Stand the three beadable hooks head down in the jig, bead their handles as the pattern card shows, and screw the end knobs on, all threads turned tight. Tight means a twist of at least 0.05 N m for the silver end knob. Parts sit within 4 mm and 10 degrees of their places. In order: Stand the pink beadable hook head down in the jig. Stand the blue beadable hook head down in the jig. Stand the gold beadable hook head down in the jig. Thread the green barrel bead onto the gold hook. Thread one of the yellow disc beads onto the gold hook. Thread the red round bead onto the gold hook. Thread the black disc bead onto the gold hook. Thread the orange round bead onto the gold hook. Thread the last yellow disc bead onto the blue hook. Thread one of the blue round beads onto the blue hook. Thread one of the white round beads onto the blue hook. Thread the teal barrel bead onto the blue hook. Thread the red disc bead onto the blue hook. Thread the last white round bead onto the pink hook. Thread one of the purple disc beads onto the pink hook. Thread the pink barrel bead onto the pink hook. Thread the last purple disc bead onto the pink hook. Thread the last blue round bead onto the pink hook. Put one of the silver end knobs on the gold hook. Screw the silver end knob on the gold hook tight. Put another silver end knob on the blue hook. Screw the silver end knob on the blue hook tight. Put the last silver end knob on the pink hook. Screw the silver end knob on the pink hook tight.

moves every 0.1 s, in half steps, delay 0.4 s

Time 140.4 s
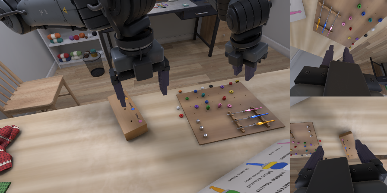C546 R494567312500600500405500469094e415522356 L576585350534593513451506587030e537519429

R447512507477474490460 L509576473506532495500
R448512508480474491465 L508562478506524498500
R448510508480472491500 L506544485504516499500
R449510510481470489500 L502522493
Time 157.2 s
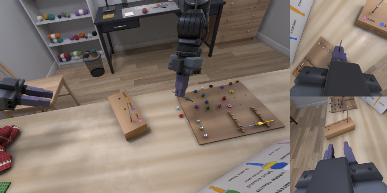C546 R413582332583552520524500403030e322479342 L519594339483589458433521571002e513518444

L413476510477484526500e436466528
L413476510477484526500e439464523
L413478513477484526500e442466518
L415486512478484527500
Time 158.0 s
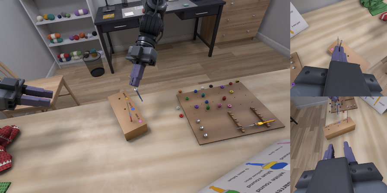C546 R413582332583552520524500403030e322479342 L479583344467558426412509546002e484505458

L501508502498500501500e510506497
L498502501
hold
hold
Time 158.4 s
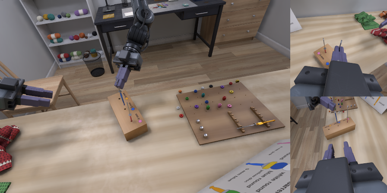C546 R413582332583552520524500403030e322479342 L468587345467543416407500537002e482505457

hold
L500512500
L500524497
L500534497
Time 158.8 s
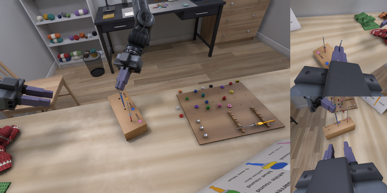C546 R413582332583552520524500403030e322479342 L468588345466542416407500537002e483505457

L500542500
L500542500
L500536500
L500522500
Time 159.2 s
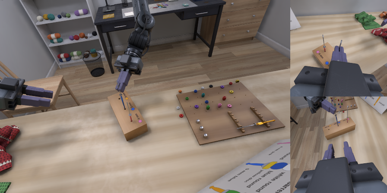C546 R413582332583552520524500403030e322479342 L468591345466542416407500537002e484507456

hold
hold
hold
hold
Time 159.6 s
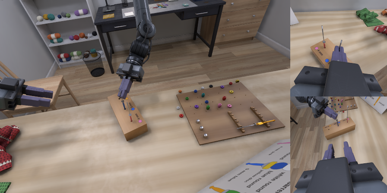C546 R414582332583552520524500403030e322479342 L468599345466542416407500537002e487511451

hold
L498500501
hold
L498500501
hold
hold
L498500501500500500520
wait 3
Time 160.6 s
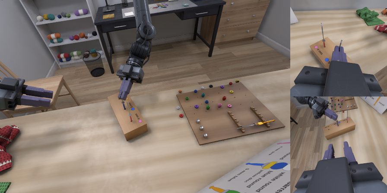C546 R414582332583552520524500403030e322479342 L468600345467542416407500537002e487511450

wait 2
L506494511
L515484532503502498500
L531480542508506491500
L551482539515510483500
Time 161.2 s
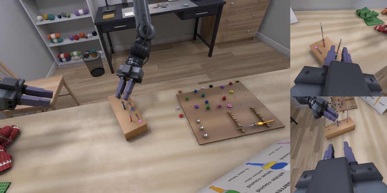C546 R413582332583552520524500403030e322479342 L467600345467543416407500537022e487511451

L568488518520514477500
L576498496520516474500e532504508
L578506479520516474500
L578510476522516473500
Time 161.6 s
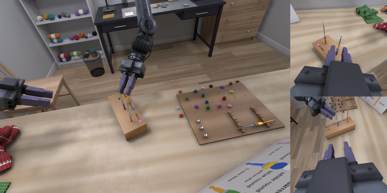C546 R413582332583552520524500403030e322479342 L471597351466546418408502539022e488508456

L581512476523516474500
L581514476521516475500
L580514475520516474500
L579516478522516473500
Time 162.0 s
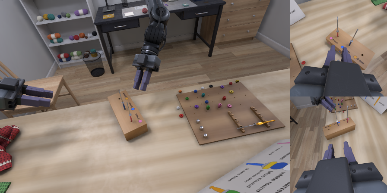C546 R413582332583552520524500403030e322479342 L487597351468564430414512550022e495507459

L579518478523516474500
L579518478523516474500e547524450
L579516478523516474500
L581516479521516475500
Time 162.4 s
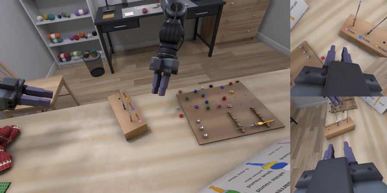C546 R413582332583552520524500403030e322479342 L505599346475580446425519563022e508513453

L582514478520516474500
L579514478522516473500
L579516478523516474500
L581514476521516475500
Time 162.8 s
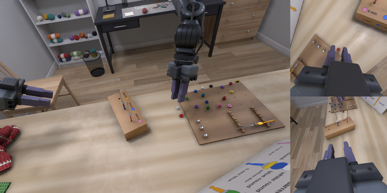C546 R413582332583552520524500403030e322479342 L522603341487592463438521575022e519519442

L583512475520516474500
L581512476522514473500
L582512478522514473500
L581512476521516475500
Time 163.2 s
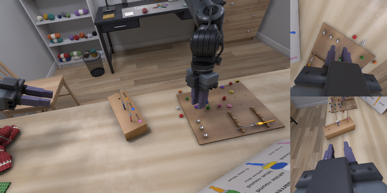C546 R413582332583552520524500403030e322479342 L541607336502598479452519586022e532521429

L584512477521516475500
L583510475520516474500
L575508479518514475500
L560506483513510482500
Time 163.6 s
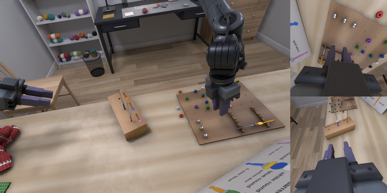C546 R413582332583552520523500403030e322479342 L559610331521598494466513593022e543519415

L540504489510506490500
L516502495
hold
hold
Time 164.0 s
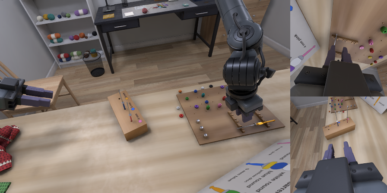C546 R414582332583552520523500403030e322479342 L577612326539592506479503598022e552515399

hold
L502514499
L502528499
L499536498499502498500
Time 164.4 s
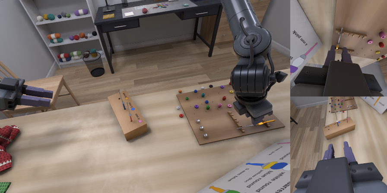C546 R413582332583552520524500403030e322479342 L583613325543590509481500598022e553513394

L499538498
L500534500
L502526499
L500516500
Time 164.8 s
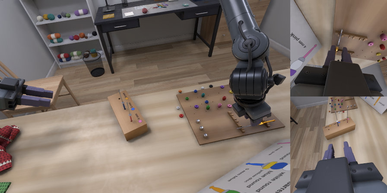C546 R413582332583552520524500403030e322479342 L583616324543590509481500598022e552513392

L500504500
hold
L498500501500500500478
hold
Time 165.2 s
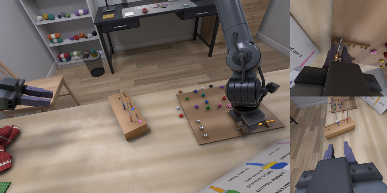C546 R414582332583552520524500403030e322479342 L583623324544590508482500598022e549514386

hold
hold
hold
hold
hold
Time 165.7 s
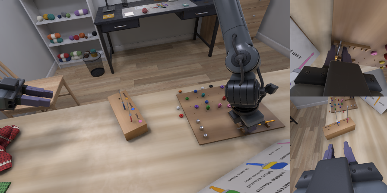C546 R413582332583552520524500403030e322479342 L583624324544590508482500598022e548514386

hold
hold
hold
L500476500500498503500
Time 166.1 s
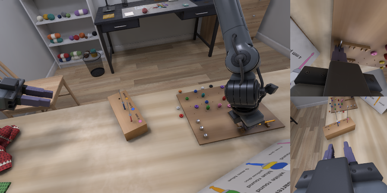C546 R413582332583552520524500403030e322479342 L583624324544590508482500598002e548514386

L496448501495496507500
L481428505488492514500
L459424510482486522500e495516593
L437438520480484526500
L417460528480484526500
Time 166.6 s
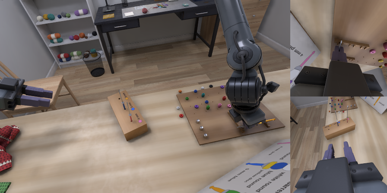C546 R413582332583553520524500403030e322479342 L582620324542590507481501598002e550514388

L406474529480484526500
L401480530478482527500
L402482532478482527500
L401482530478484527500
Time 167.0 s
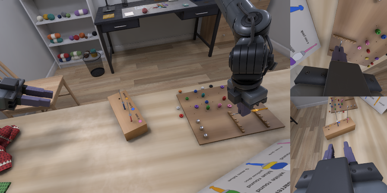C546 R414582332583552520524500403030e322479342 L571606327527596498471510595002e549517407

L403482529478484527500
L401482530478484527500
L401482530480484526500e428490567
L402480527479484525500e429484564
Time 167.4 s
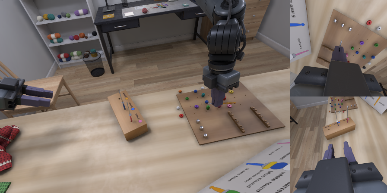C546 R413582332583552520524500403030e322479342 L550601334508598484456518588002e535521423

L403478526477484526500
L404478528478484527500
L406478529478484527500
L404478528477484526500
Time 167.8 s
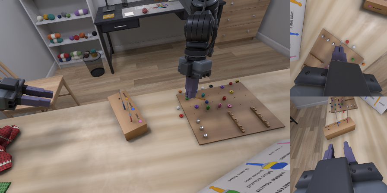C546 R414582332583552520524500403030e322479342 L528596340491594468442521578002e520520438

L403478529477484526500e427456550
L404478528477484526500e428454544
L406478529479484525500e436452538
L407476531480484526500e441452532
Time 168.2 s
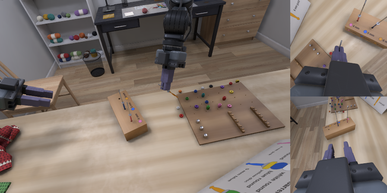C546 R413582332583552520524500403030e322479342 L507591346478584451428520567002e505514452

L406476529478484527500e444454526
L407478528477484526500e449458520
L410486528477484526500e457466511
L417500528479486525500
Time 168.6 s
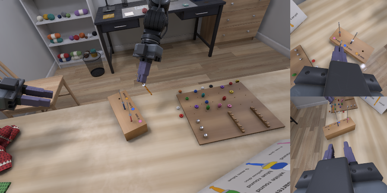C546 R414582332583552520524500403030e322479342 L485586353470570435417515554002e490504462

L447522517485490520500
L478536505490492513500
L496526498493496508500
hold
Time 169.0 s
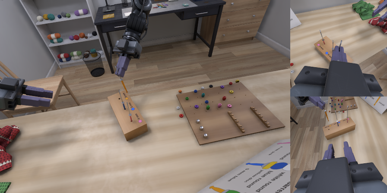C546 R413582332583552520524500403030e322479342 L465583359467551421409505541002e479494467

hold
hold
L498512501
L497526500502500499500
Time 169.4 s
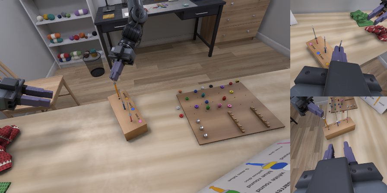C546 R413582332583552520524500403030e322479342 L460588360467542416407500536002e479497464

L499536498
L500540500
L500540500
L500534500
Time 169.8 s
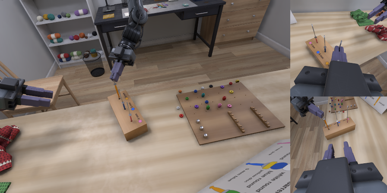C546 R413582332583552520524500403030e322479342 L460590361467542416407500537002e479498463

L500520500
hold
hold
L500500500500500500520
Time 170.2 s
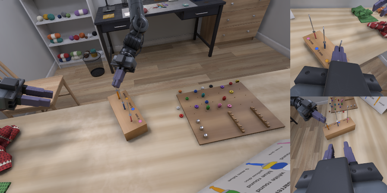C546 R414582332583552520524500403030e322479342 L460598360467543416407500537002e481503459

hold
hold
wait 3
L501498504
L509490521502500499500
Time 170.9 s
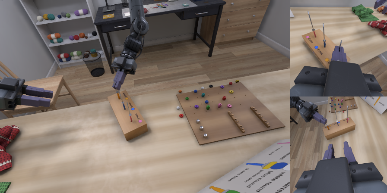C546 R413582332583552520524500403030e322479342 L460600360467543416407500537002e482505457

L524480540506498498500
L551480541519494498500
L578486527529488498500e479460532
L594496502532486495500e482478512
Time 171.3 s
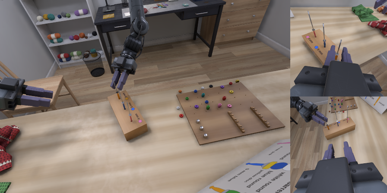C546 R413582332583552520524500403030e322479342 L460600361467543416407500537022e482504458

L597506484535486495504e496502495
L600516474535486495500e508520484
L600522474533486494500e513532474
L599526477533488497500e521538468
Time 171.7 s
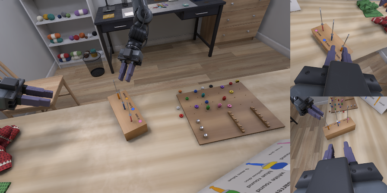C546 R414582332583552520524500403030e322479342 L471596368472554421405497532022e480496465

L599528477535488495500
L597530477535486495500
L595530478535486495500
L596530480535488495500
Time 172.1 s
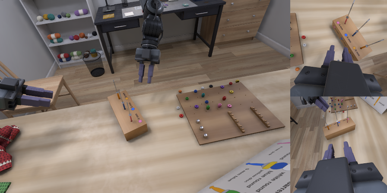C546 R414582332583552520524500403030e322479342 L492599364482574435402494521026e481500463

L598528478535488495500
L595528478535486495500
L595528478535486495500
L593528479535488495500e559536420
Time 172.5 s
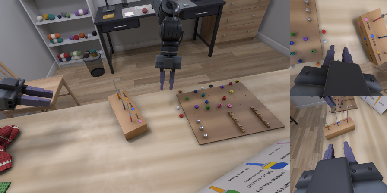C546 R413582332583552520524500403030e322479342 L514606359490589455401493509026e489510453

L592526481533488494500e562530420
L574520484526490494500e556518435
L553512489518494496500e544510455
L526506494e524504476
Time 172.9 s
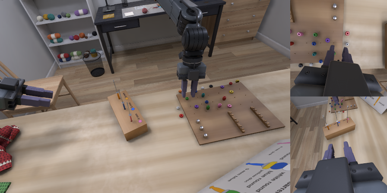C546 R413582332583552520523500403030e322479342 L536612354496598479400495497026e501520437

L509502498
L498500501500500500500
L498500501
L500502500500502500500
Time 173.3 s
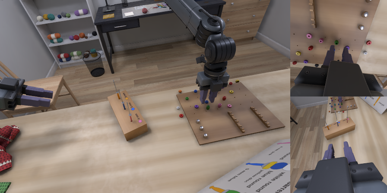C546 R414582332583552520524500403030e322479342 L552617351500600499401500490026e513525423

L500514500500510500500
L500526500500518500500
L501534502500514500500
L501536502500506500500
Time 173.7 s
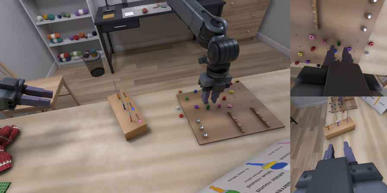C546 R413582332583552520524500403030e322479342 L553617351500600500401500489026e513525422

L500524500
hold
hold
L500500500500500500474
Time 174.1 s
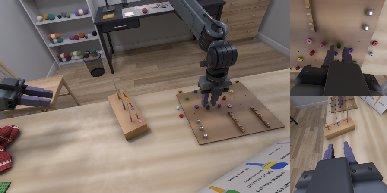C546 R414582332583552520524500403030e322479342 L553622351500600500400500499026e517525421

hold
hold
hold
hold
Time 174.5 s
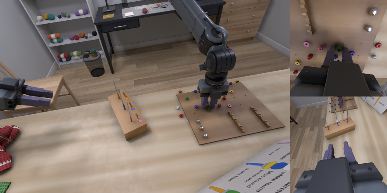C546 R413582332583552520524500403030e322479342 L553625351500600500400500499026e518525420

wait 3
L500476500
L497450500
L484428502500498500500
L468416505500496500500
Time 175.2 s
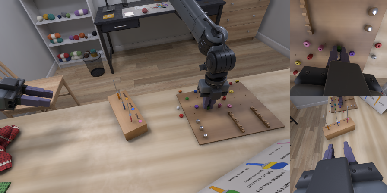C546 R413582332583552520524500403030e322479342 L553625351500600500400500499012e518525420

L443426509501496502500
L425442511501496502500
L409454511
L405460512500496500500
